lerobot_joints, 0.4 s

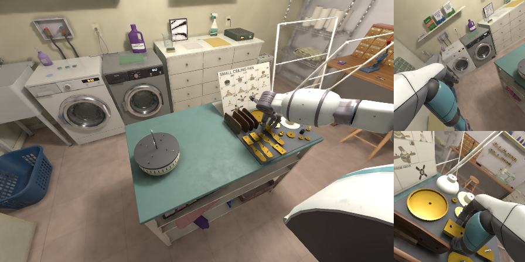R joints 58 77 -64 94 43 -84 115, 563 -706 49, -1 -1 -100, 0 -100 1, 31, tips 22 32 153, 30 84 155, 6 84 155. L joints 14 84 46 125 90 -98 31, 454 477 558, 0 0 -100, -100 0 0, 119, tips 21 14 152, 30 -130 154, 6 -130 154. Torso joints 528. Base. Head -25 46. Camera 151 -34 685, 63 -29 -72, -42 -91 0
{"right_j1.pos": 57.6, "right_j2.pos": 77.4, "right_j3.pos": -64.0, "right_j4.pos": 94.2, "right_j5.pos": 42.8, "right_j6.pos": -83.8, "right_j7.pos": 115.1, "right_grip.pos": 26, "right_thumb_x.pos": 21.7, "right_thumb_y.pos": 32.4, "right_thumb_z.pos": 153.1, "right_index_x.pos": 30.0, "right_index_y.pos": 84.0, "right_index_z.pos": 154.5, "right_middle_x.pos": 5.7, "right_middle_y.pos": 84.2, "right_middle_z.pos": 154.7, "left_j1.pos": 13.6, "left_j2.pos": 83.8, "left_j3.pos": 45.7, "left_j4.pos": 124.9, "left_j5.pos": 89.6, "left_j6.pos": -98.0, "left_j7.pos": 30.6, "left_grip.pos": 100, "left_thumb_x.pos": 21.4, "left_thumb_y.pos": 13.5, "left_thumb_z.pos": 151.9, "left_index_x.pos": 29.9, "left_index_y.pos": -129.6, "left_index_z.pos": 153.6, "left_middle_x.pos": 5.8, "left_middle_y.pos": -130.1, "left_middle_z.pos": 154.5, "t1.pos": 528.1, "forward.pos": 0.0, "left.pos": 0.0, "turn_left.pos": 0.0, "pan.pos": -25.1, "tilt.pos": 46.1}

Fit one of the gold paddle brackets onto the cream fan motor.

{"right_j1.pos": 58.0, "right_j2.pos": 77.9, "right_j3.pos": -63.5, "right_j4.pos": 94.8, "right_j5.pos": 43.3, "right_j6.pos": -84.7, "right_j7.pos": 114.5, "right_grip.pos": 14, "right_thumb_x.pos": 22.5, "right_thumb_y.pos": 43.7, "right_thumb_z.pos": 150.7, "right_index_x.pos": 29.2, "right_index_y.pos": 77.0, "right_index_z.pos": 152.8, "right_middle_x.pos": 5.8, "right_middle_y.pos": 79.7, "right_middle_z.pos": 153.3, "left_j1.pos": 13.6, "left_j2.pos": 83.7, "left_j3.pos": 45.7, "left_j4.pos": 124.9, "left_j5.pos": 89.6, "left_j6.pos": -98.0, "left_j7.pos": 30.5, "left_grip.pos": 100, "left_thumb_x.pos": 21.4, "left_thumb_y.pos": 13.5, "left_thumb_z.pos": 151.9, "left_index_x.pos": 29.9, "left_index_y.pos": -129.6, "left_index_z.pos": 153.6, "left_middle_x.pos": 5.8, "left_middle_y.pos": -130.1, "left_middle_z.pos": 154.5, "t1.pos": 528.2, "forward.pos": 0.1, "left.pos": 0.1, "turn_left.pos": 0.0, "pan.pos": -25.0, "tilt.pos": 46.1}
